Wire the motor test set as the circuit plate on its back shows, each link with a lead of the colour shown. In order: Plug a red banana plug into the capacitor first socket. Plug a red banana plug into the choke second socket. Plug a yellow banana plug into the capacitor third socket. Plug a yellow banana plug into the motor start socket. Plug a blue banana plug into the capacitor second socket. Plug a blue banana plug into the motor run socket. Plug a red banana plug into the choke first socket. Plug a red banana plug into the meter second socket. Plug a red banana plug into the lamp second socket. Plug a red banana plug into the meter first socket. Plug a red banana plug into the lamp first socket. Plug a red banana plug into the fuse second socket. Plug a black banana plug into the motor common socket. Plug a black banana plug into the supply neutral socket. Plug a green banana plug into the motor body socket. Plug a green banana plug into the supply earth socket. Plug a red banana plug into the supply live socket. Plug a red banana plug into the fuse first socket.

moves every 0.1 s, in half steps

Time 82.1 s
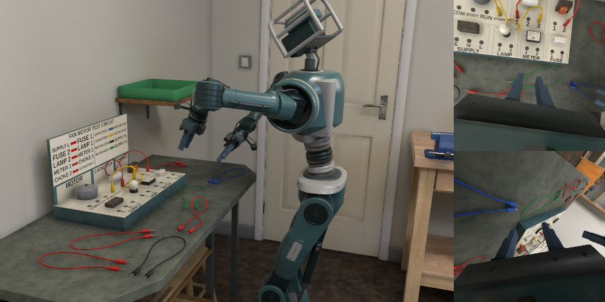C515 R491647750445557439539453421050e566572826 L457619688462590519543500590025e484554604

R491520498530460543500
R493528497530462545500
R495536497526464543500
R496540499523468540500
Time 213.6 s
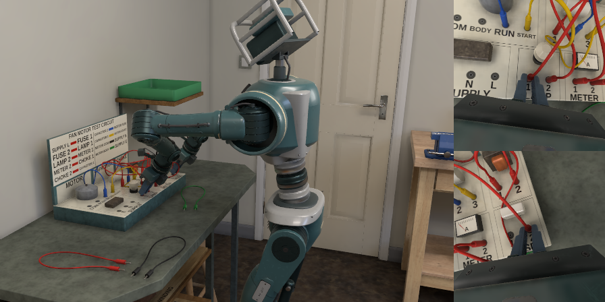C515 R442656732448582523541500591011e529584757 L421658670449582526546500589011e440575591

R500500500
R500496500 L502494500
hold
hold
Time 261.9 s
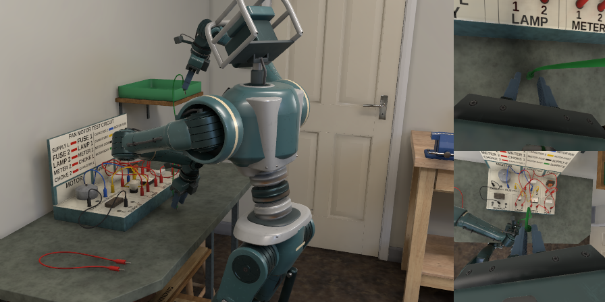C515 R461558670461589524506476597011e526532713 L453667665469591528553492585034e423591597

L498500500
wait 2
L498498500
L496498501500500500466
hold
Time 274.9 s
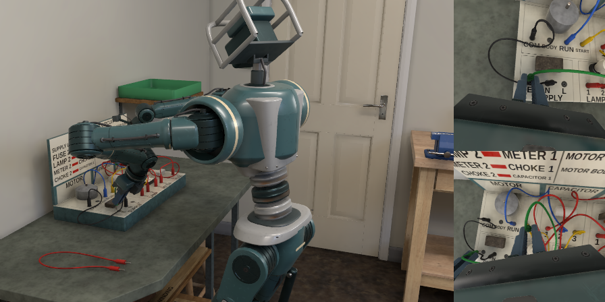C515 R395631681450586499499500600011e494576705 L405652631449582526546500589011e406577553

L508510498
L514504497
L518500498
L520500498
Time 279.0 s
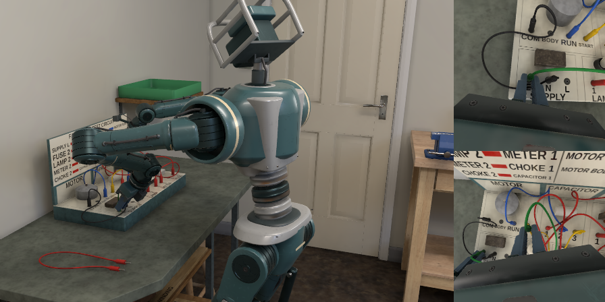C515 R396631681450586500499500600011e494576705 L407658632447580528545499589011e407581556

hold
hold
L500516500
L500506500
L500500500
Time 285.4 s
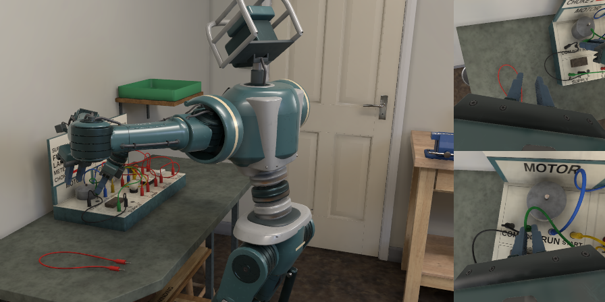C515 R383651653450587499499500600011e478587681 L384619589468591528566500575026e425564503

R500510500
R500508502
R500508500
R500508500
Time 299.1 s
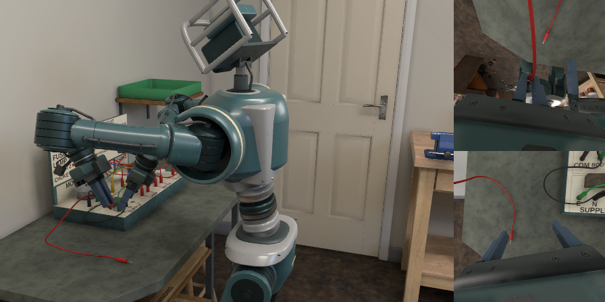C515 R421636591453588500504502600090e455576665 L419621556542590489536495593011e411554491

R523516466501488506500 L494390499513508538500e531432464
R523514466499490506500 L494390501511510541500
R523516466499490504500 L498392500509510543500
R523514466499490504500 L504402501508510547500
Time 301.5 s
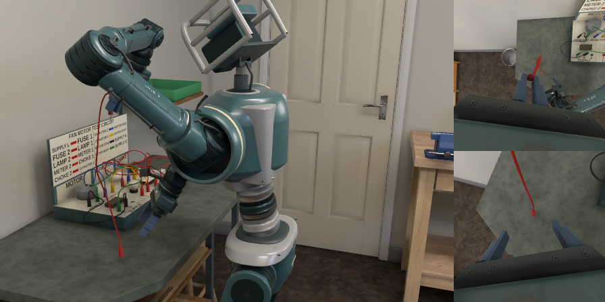C515 R437645568442581488480500598090e448586646 L423558556454589500546524586011e434518483

hold
hold
hold
hold
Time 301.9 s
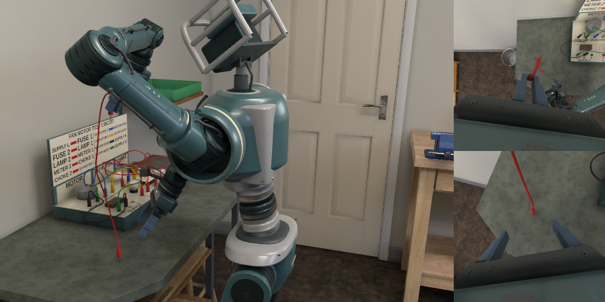C515 R437645568442581488480500598090e448586646 L423558556454589500546524586011e434518483

hold
hold
hold
R496510501500504498460
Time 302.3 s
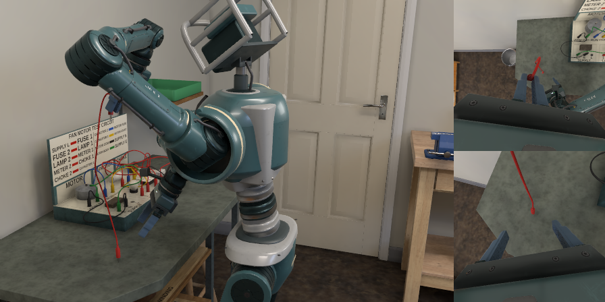C515 R437645568442581488480500598090e448586646 L423558556454589500546524586011e434518483

R490524500500510498500
R479546498497518497500
R471562498495524495500e507538486
R465566500493528495500
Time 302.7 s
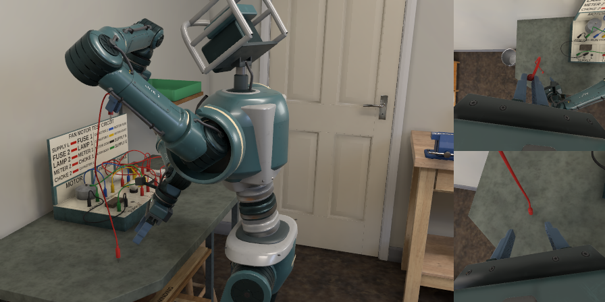C515 R433654568443582493492503600058e449592644 L423558556454589500546524586011e434518483

R463560500493524497476
R465546500496518499500
R467530499498510498500
R469516499
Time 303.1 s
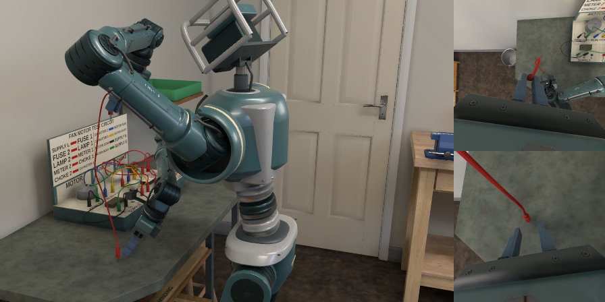C515 R425664568444583498505506600034e450599641 L423558556454589500546524586011e434518483

R470510503
R476506503
R486504501e497494497
hold
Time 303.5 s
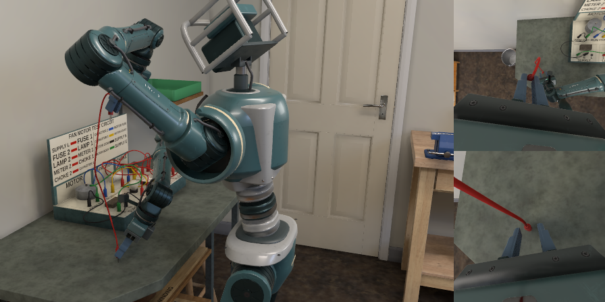C515 R420666568444583498506506600034e450598641 L423558556454589500546524586011e434518483

hold
R500500500
hold
R500500500500502500466
hold
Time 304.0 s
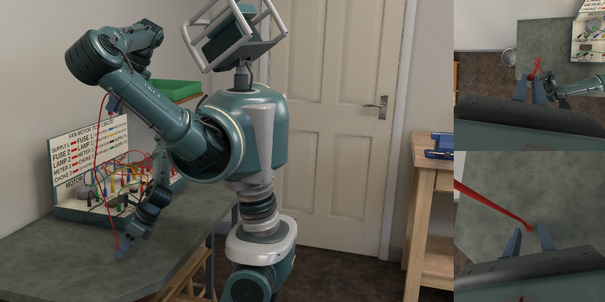C515 R420666568444583498506506600030e450598641 L423558556454589500546524586011e434518483

R500500500500500500500
hold
hold
hold
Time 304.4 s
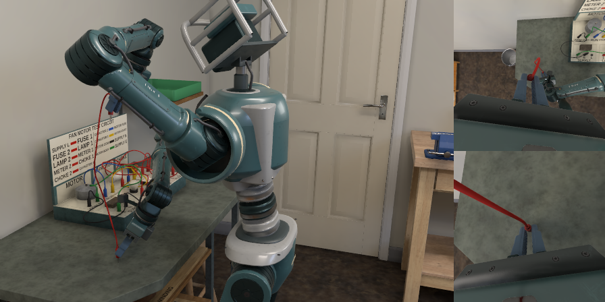C515 R420666568444583498506506600011e450598641 L423558556454589500546524586011e434518483

R500498500 L500498498
R499490504 L494494489
R498480509 L484488475502500500500
R494464520502502500500 L469484452504498501500
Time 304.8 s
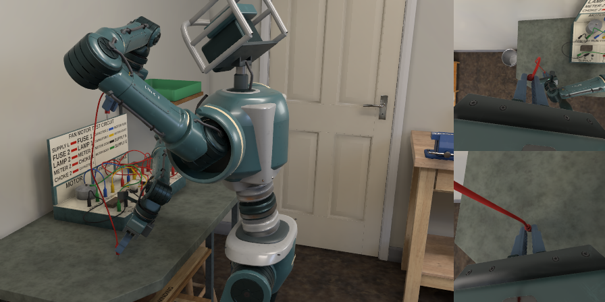C515 R420663569444583498506506600011e450597642 L421557553454589501546523586011e434519480

R492452526 L454486430506498501500e515544427
R489442535502502500500 L443500418506500501500e518560416
R489438541502504502500 L438516415508500500500e517572418
R488440548 L438534422508498500500e517578427
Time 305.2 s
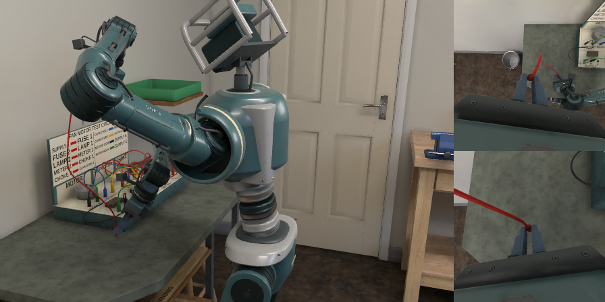C515 R418650577444583501508505600011e450590649 L409558536454589506546517587011e437531464

R487440552502504500500 L438550432508498500500e519578436
R485440554502504500500 L438566444508498500500
R485442554502506500500e514452546 L441578454508500500500
R484446557 L445588465508500500500
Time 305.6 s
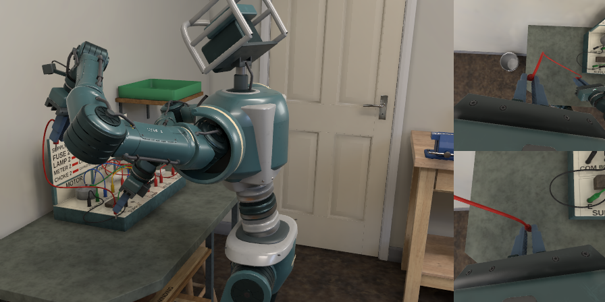C515 R415638589444583503511503599011e453580659 L396573525455588511545512588011e441548452

R484446557502504502500 L450592476510498500500
R485448561502504502500 L455598490508498500500
R483450563502506502500 L458604497508500500500
R483454563502506500500 L462606506508500500500
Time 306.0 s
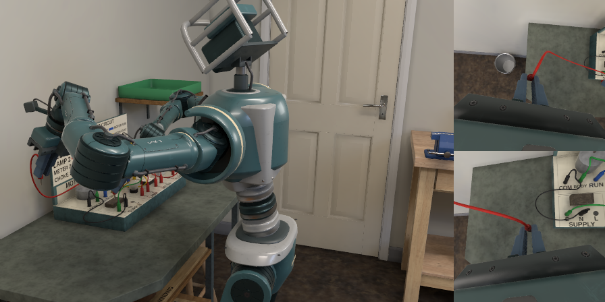C515 R412627602443582506514502599011e459573670 L387594523455588517545506589011e444558447

R483458561502504500500e534466542 L466606514508498500500
R485462561502504502500 L469606517508498500500
R485466554502504502500 L473596516508500500500
R490476539 L480572513e486504509
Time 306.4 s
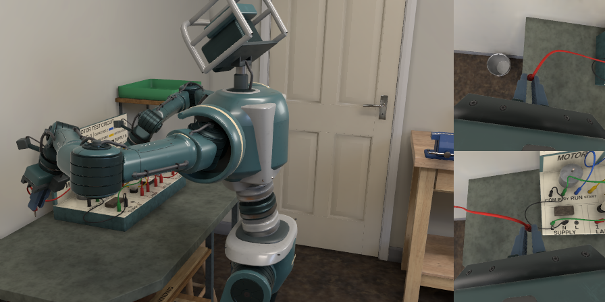C515 R409619614443582509517501599011e466567678 L381615526455587521544501590011e442563448

R493486526502502500500 L488544509504500499500
R497494513 L495520505
hold
hold
hold
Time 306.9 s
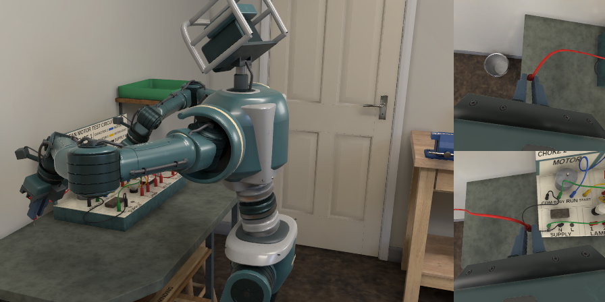C515 R408618616444582510517500598011e468566680 L380619527455587522544500590011e440563449

R500500500
hold
L498498500
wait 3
B500499500
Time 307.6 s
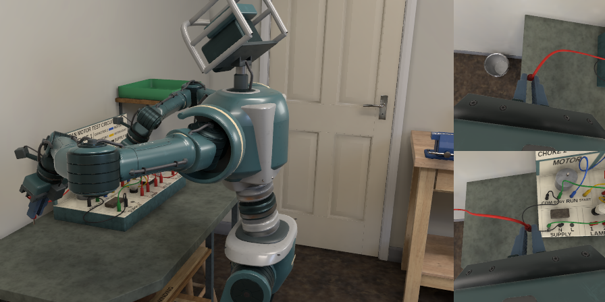C515 R408618616444582510517500598011e468566680 L379619527455587522544500590011e440563449

B500497500
B500494500
B500491500
B500488500
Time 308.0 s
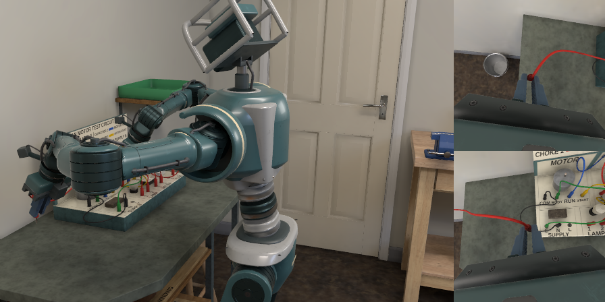C515 R409618619444582510517500598011e468566682 L380619529455587522544500590011e441563451

B500486500
B500483500
B500480500
B500477500
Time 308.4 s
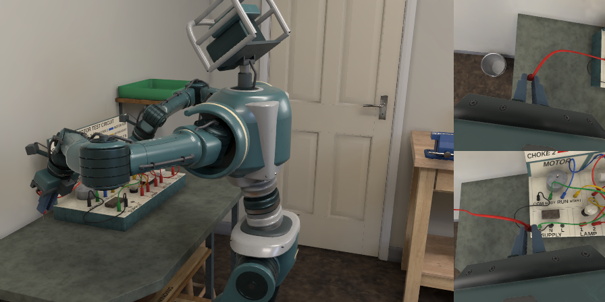C515 R411618626444582510517500598011e471566688 L383619536455587522544500590011e443563458

B500474500
B500472501
B500470501
B500469500
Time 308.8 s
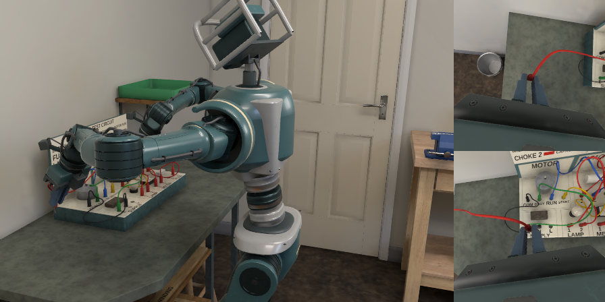C515 R415618637444582510517500599011e474566699 L386619548455587522544500590011e447563469

B500466500
B500465500
B500463501
B500462500
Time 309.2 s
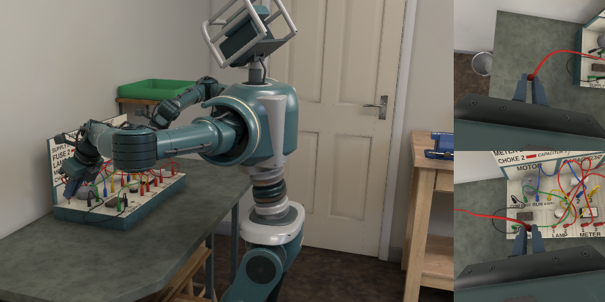C515 R419618651444582510517500599011e478566713 L391619562455587522544500590011e451563483

B500461500
B500460500
B500460501
B500460501
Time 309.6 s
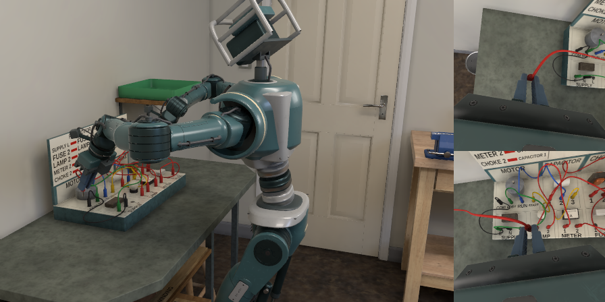C515 R425618667444582510517500599011e484566729 L396619578455587522544500590011e457563499

B499459500
B499459500
B500459500
B500459501
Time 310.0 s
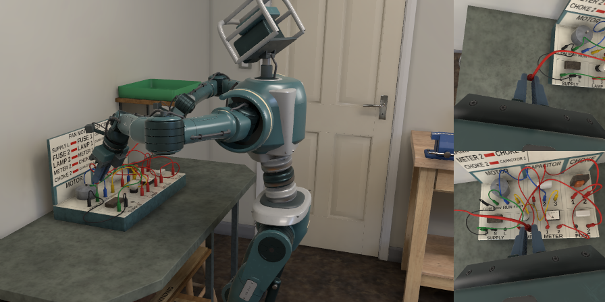C515 R430618684444582510517500599011e489566745 L402619594455587522544500590011e462563515

B500461501
B500461500
B500463500
L500500500 B500464500
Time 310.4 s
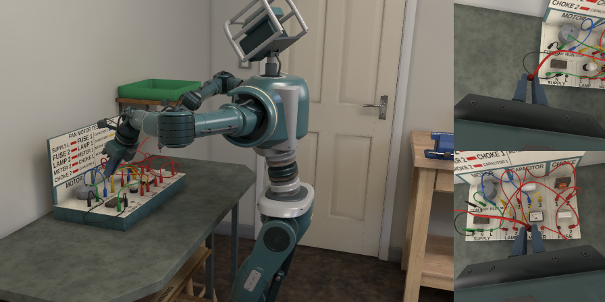C515 R435618699444582510517500599011e494566761 L407619609455587522544500590011e467563530

B500466501
B500468500
B500470500
B500472500
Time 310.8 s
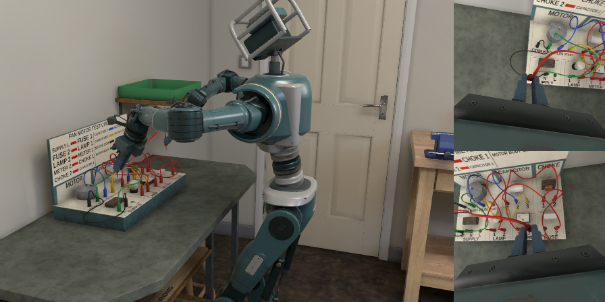C515 R439618711444582510517500599011e498566774 L411619622455587522544500590011e472563543

B500474501
B500477500
B500479500
B500482500
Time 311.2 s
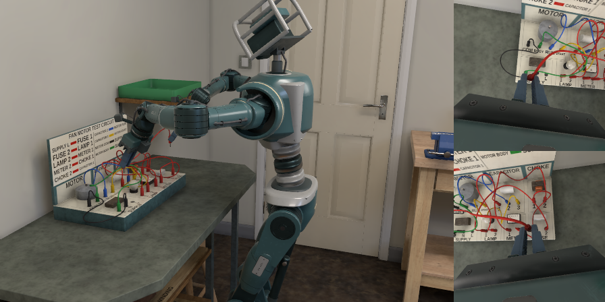C515 R442618720444582510517500599011e501566784 L414619631455587522543500590011e475563553

B500485500
B500488500
B500491500
B500494500
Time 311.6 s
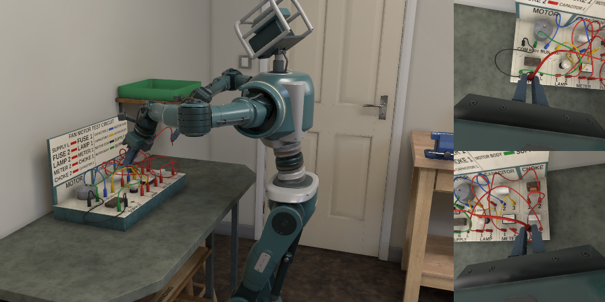C515 R443618725444582510517500599011e502566789 L415619635455587522543500590011e477563558

B500497500
hold
hold
R491500496 L497500513
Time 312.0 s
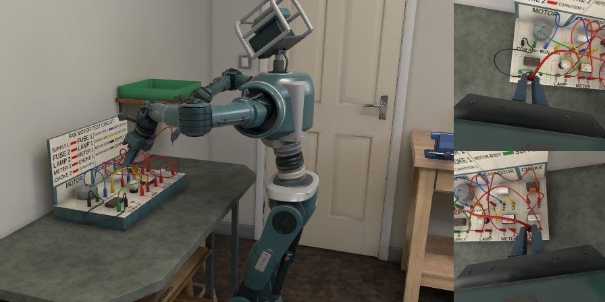C515 R443618725444582510517500599011e503566789 L415619636455587522543500590011e477563559

R482504492 L494502528
R473514488500502500500 L490508549500502500500
R470526486 L490516564
R477542487500502502500 L491530563
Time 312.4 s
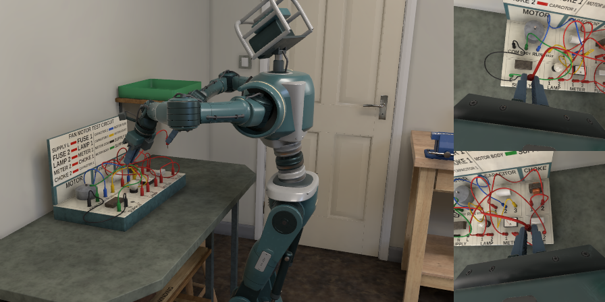C515 R438622723444582510518500598011e499567786 L413621647455587522544500590011e469560565

R487556488 L495546550500502500500
R498564492 L501562531
R505568495e494534491 L505574515e479518517
R507568496e496532493 L509578504e485522514
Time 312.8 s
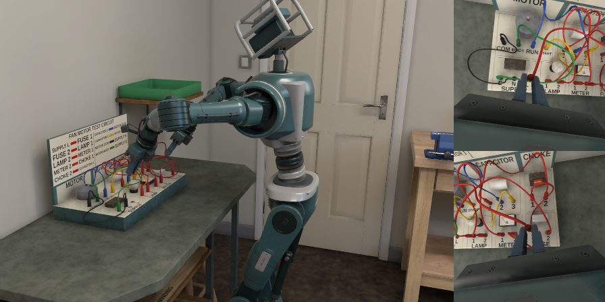C515 R437636721443582511518500598011e497575783 L414635653456587522545500589011e462563572

R508564498e498532492 L510576500e490524510
R506554499 L508564498
R504538499 L503548497
R502526500 L502530498
